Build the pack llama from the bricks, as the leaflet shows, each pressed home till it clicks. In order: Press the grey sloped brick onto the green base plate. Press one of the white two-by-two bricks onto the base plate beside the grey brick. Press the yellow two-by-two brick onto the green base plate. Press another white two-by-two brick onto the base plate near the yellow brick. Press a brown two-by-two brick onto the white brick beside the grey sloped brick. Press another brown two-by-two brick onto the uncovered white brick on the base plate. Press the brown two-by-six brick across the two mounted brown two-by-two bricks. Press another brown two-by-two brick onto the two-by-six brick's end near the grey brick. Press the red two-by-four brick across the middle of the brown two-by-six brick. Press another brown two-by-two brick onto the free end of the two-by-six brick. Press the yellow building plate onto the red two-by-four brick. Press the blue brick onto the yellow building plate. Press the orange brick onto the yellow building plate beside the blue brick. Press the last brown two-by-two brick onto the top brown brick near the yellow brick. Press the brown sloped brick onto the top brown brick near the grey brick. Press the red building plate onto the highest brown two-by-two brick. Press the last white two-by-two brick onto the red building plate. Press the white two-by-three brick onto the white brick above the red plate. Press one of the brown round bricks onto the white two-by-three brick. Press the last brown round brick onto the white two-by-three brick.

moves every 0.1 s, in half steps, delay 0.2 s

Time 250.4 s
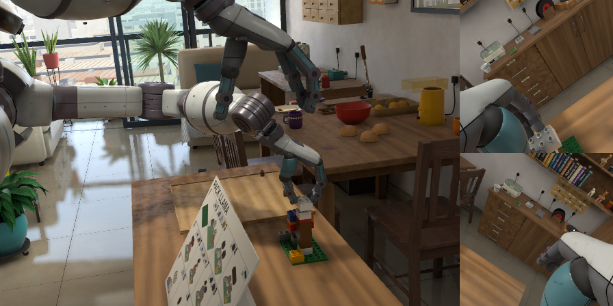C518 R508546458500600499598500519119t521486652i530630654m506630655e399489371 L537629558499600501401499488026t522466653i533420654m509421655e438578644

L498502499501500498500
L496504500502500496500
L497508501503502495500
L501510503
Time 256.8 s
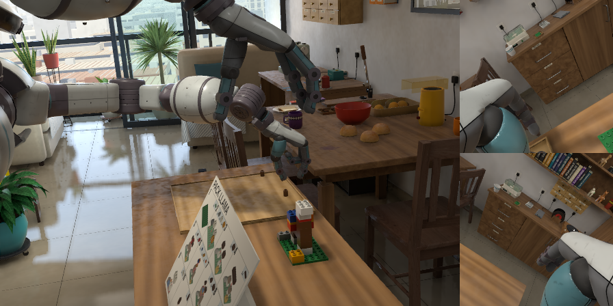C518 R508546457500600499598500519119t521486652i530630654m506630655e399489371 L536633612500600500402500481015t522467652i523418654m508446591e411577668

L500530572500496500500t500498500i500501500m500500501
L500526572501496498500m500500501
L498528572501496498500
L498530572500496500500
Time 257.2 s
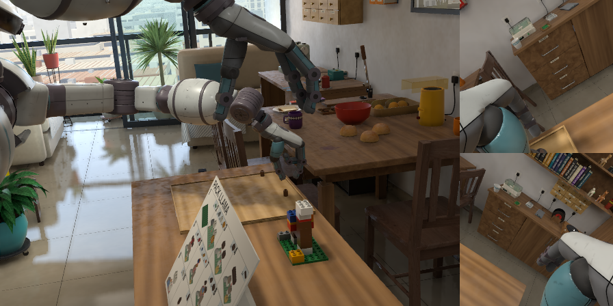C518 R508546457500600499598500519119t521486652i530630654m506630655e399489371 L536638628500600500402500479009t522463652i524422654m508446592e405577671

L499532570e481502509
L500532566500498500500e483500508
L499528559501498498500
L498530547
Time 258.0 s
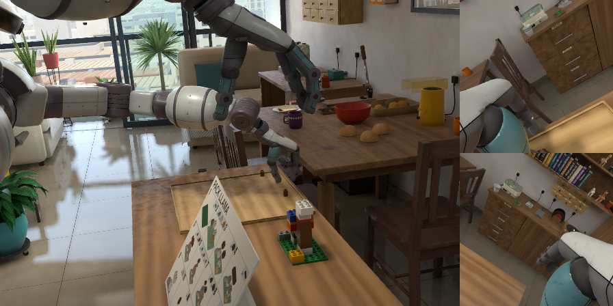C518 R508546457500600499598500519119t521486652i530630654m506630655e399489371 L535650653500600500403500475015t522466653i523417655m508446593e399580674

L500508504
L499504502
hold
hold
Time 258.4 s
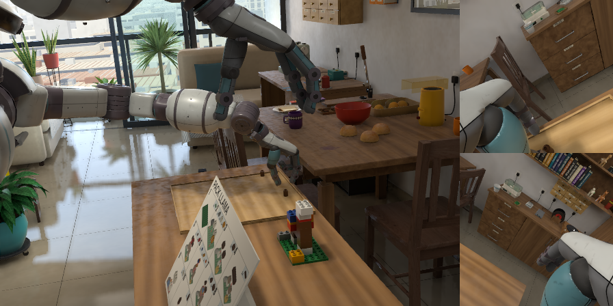C518 R508546457500600499598500519119t521486652i530630654m506630655e399489371 L535653656500600500403500475015t522466653i523417655m508446593e398581674

L500508500
L499516497
L499530497500498500500
L499536497
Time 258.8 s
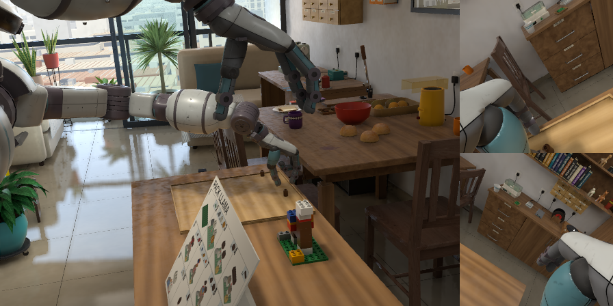C518 R508546457500600499598500519119t521486652i530630654m506630655e399489371 L535654656501600500403501475015t522466653i523417655m508446593e398582674

L498532499
L500518500
L500508500
hold
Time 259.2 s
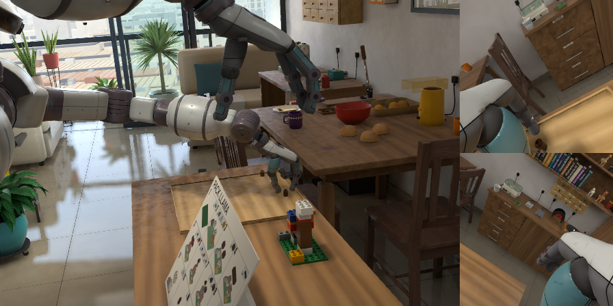C518 R508546457500600499598500519119t521486652i530630654m506630655e399489371 L535660656501600500403500474015t522466653i523417655m508446593e398585673

hold
L500500500t500498500i500503500
Lt500495500i501506500
Li501506500
Lt500496500i501506500
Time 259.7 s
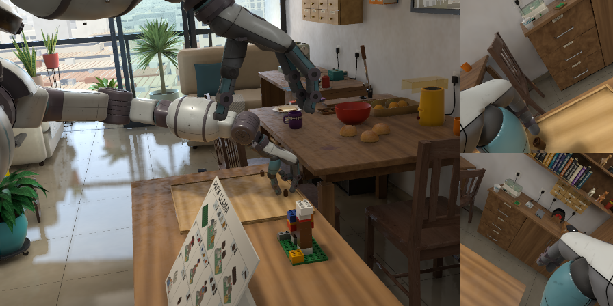C518 R508546457500600499598500519119t521486652i530630654m506630655e399489371 L535661656501600500403501474014t522466653i523418655m508446593e399585673

Lt499496500i500506500
Lt499496500i500506500
Lt500496500i501506500
Lt501496499i501505498m500500499
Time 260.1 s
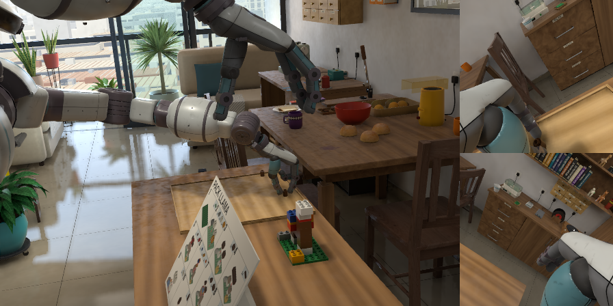C518 R508546457500600499598500519119t521486652i530630654m506630655e399489371 L535661656501600500403501474005t522460653i524426655m508446593e399585673

Lt501491497i501509496m500501496
Lt502487496i502513495
Li502512496m500500496
Lt501487496i502513496m500500496
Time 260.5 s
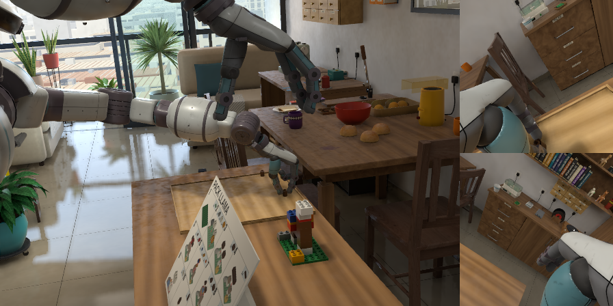C518 R508546457500600499598500519119t521486652i530630654m506630655e399489371 L535661656501600500403501474002t521459653i524428655m508446592e399585673

Lm500500496
Lm500500496
hold
L500498500t502488497m500500496
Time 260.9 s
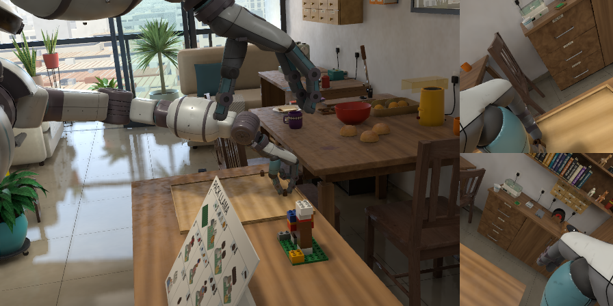C518 R508546457500600499598500519119t521486652i530630654m506630655e399489371 L535661656501600500403501474001t521458653i524428655m508446586e399585673

L501488498e504488502
L501472494m500500496
L500454471500502500500
L499444445m500499498
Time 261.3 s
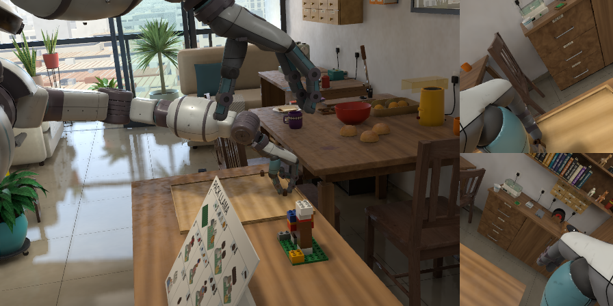C518 R508546457500600499598500519119t521486652i530630654m506630655e399489371 L535661656501600500403500474001t521458653i524428655m509446582e399584673

L500440419
L498442404499502502500e521484492
L500448396499504502500e529482489
L500450394500504500500
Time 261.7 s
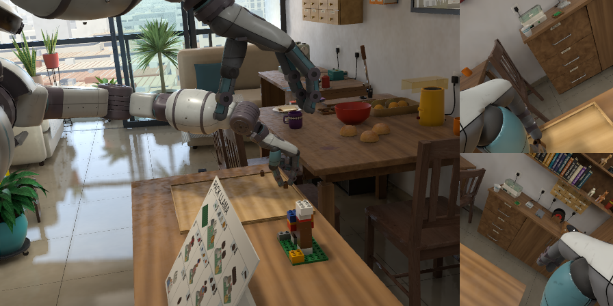C518 R508546458500600499598500519119t521486652i530630654m506630655e399489371 L535651648501600500403501475001t521458653i524428655m509445579e400581674

L498458391499504502500
L499454394500504500500
L499458392500504500500e545490474
L499460392499504502500e548488472
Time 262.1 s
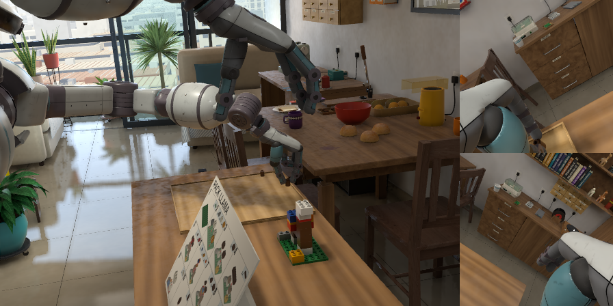C518 R508546457500600499598500519119t521486652i530630654m506630655e399489371 L535640623501600500403501477002t521458653i524428655m509445579e406579671

L500460390499504502500e553490467
L498464389500504500500e553494463
L499466387500504500500e554494459
L501466388500504500500e557494454
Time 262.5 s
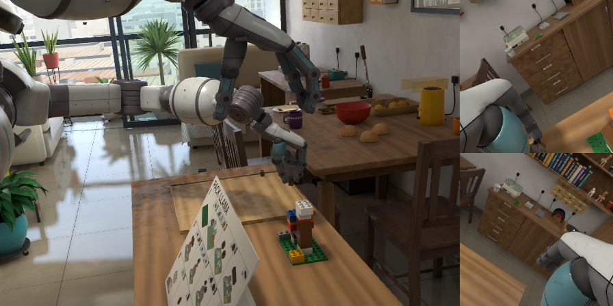C518 R508546457500600499598500519119t521486652i530630654m506630655e399489371 L534631601501600500402500480002t521458653i524428655m509445579e415577665

L498476389499504502500e558498450
L499476392500504500500e557496449
L498486404e551498451
L499494420500502500500e540500457
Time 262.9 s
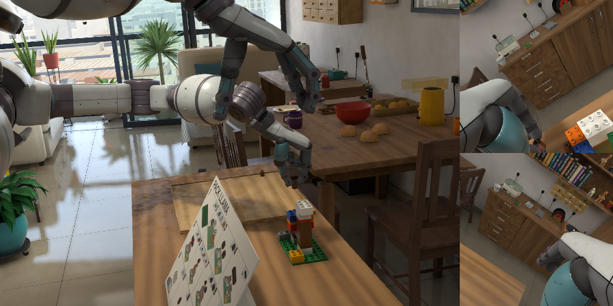C518 R508546457500600499598500519119t521486652i530630654m506630655e399489371 L534624577501600500402501482002t521458653i524428655m509445579e427576656

L499504449t503488496m500499499
L500508471
L498512490
hold
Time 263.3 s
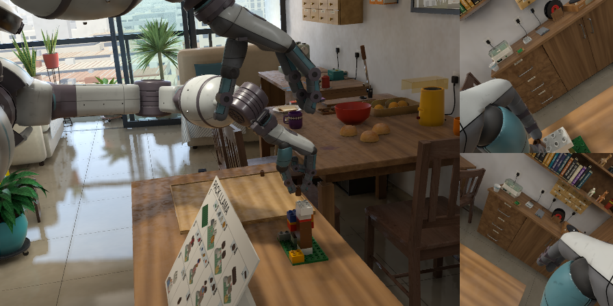C518 R508545457500600499598500519119t521486652i530630654m506630655e399489371 L534622560501600500401501484002t521458653i524428655m509445579e435576647

hold
hold
hold
L500502500
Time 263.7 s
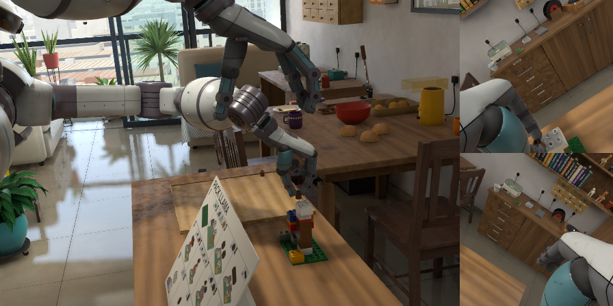C518 R508546457500600499598500519119t521486652i530630654m506630655e399489371 L534624559501600500401501484002t522458653i524428655m509444578e436577646

L499506502501500498500
L501508503
L503510503
L503510503
L503510503
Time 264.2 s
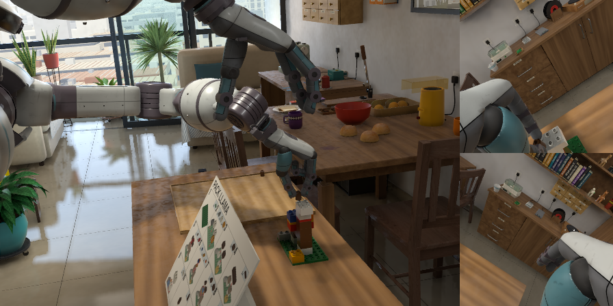C518 R508546457500600499598500519119t521486652i530630654m506630655e399489371 L534625559501600500401501484002t522458653i524428655m509444578e436578647

L502508501
L500508500
L498510499
L500512500
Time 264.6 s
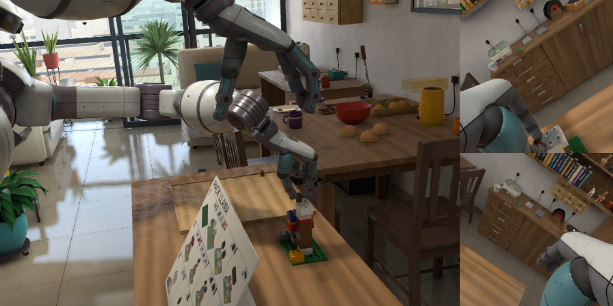C518 R508546457500600499598500519119t521486652i530630654m506630655e399489371 L535626560502600500401502484002t522458653i524428655m509444578e435578647

L500512500
L499512502
hold
L502502501500500500500
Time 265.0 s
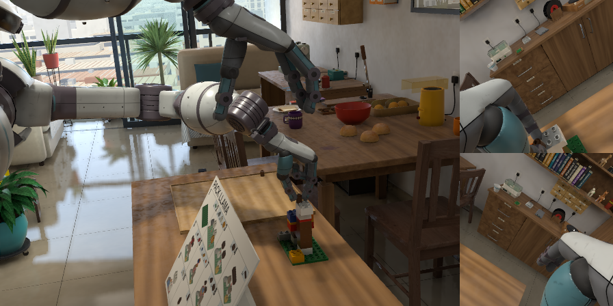C518 R508546457500600499598500519119t521486652i530630654m506630655e399489371 L535627560502600500401502484002t522459653i524429655m509444578e435579646

hold
hold
hold
hold
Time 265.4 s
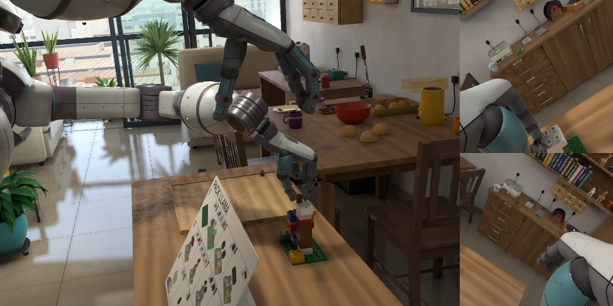C518 R508546457500600499598500519119t521486652i530630654m506630655e399489371 L535627560502600500401502484002t522459653i524429655m509444578e435579647

hold
Lt502488497i502512496
L498502499t501494499i501506499
Lt500500499i500499500
L499500502t500501500
Lt500501500
L500500500t500501500i500500499
L500498500t500501500i499499500
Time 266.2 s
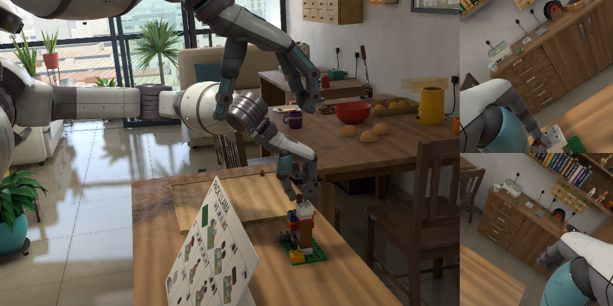C518 R508546457500600499598500519119t521486652i530630654m506630655e399489371 L535627560502600500401502484004t522460653i524427655m509444578e435579647

L500488500t500505500i499494500m500500502
L500476504t500508500i498489500m500501506
L497466525t500506500i499492499m500501505
L494464552t500502500i500496500m500501508
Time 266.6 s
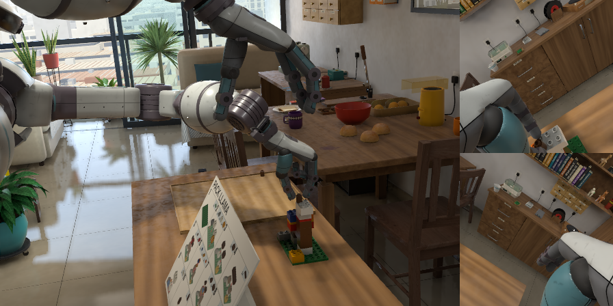C518 R508546457500600499598500519119t521486652i530630654m506630655e399489371 L535625560502600500401502484010t521464653i523423655m509444579e435579647

L491472582500502500500m500499505e455480550
L489486601499504502500m500498505e442482559
L490496612m500500503e434488562
L488504611499502502500m500500502e434494557
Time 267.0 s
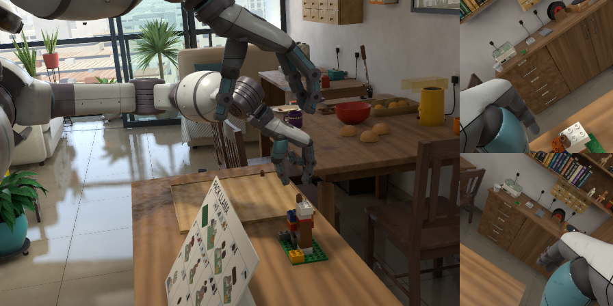C518 R508546457500600499598500519119t521486652i530630654m506630655e399489371 L533619572502600500401502485016t521467653i523417655m509445588e430575653

L489508610500504500500m500500502e433496555
L490510608500504500500m500500502e433496549
L489514610500504500500e436498543
L491512610m500501501e435496540
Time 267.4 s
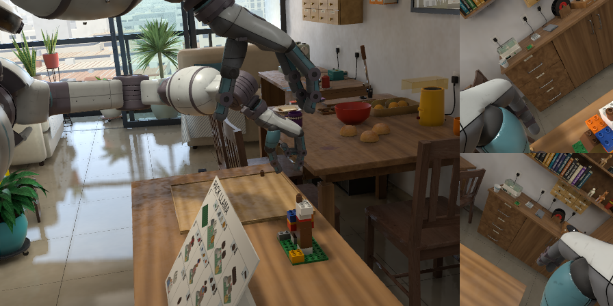C518 R508546457500600499598500519119t521486652i530630654m506630655e399489371 L531620595502600500401502487016t521467653i523417655m509444591e416573665

L486520610500504500500m500501501e439498536
L489520610500504500500e441496532
L489522610499504502500e445496528
L490520608e450498523
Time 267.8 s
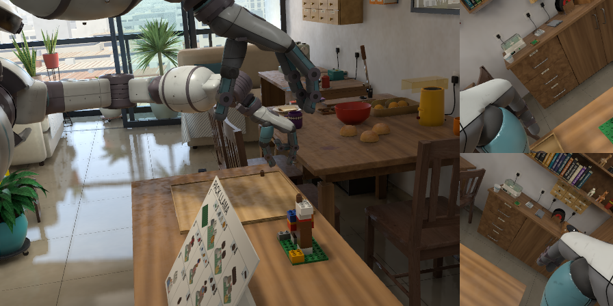C518 R508546457500600499598500519119t521486652i530630654m506630655e399489371 L529623615501600500401501490016t521467653i523417655m509445592e403573673

L490522608500504500500e453498520
L488524607e456500519
L488526607500504500500e462500515
L488528607e465502513
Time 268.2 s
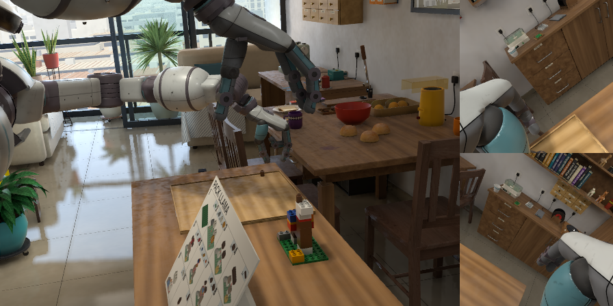C518 R508546457500600499598500519119t521486652i530630654m506630655e399489371 L526628641501600500400501493016t521467653i523417655m509446593e393572679

L492526609501504498500e469502510
L490532608e474504508
L489532605500504500500e482504505
L489532605e488506503
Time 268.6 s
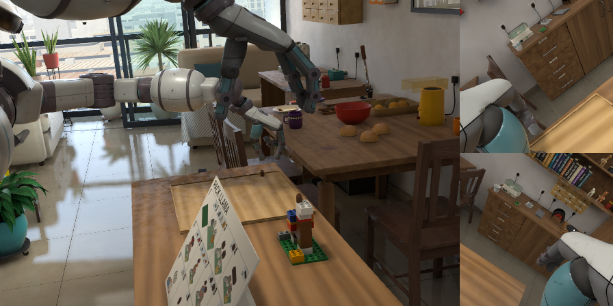C518 R508546457500600499598500519119t521486652i530630654m506630655e399489371 L523634664501600500400501496016t521467653i523417655m509446593e385572681

L489534605502502501500e493508501
L490540603502502501500e498512499
L491540601500504500500e504516495
L491544595e510518493
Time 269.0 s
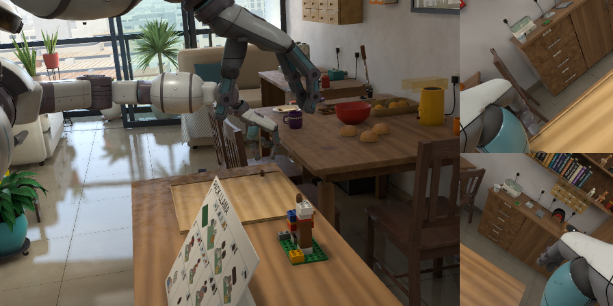C518 R508546457500600499598500519119t521486652i530630654m506630655e399489371 L521641685500600500400500498016t521467653i523417655m509446593e382574682

L492542580
L493542558
L497530536503500499500
L499524517
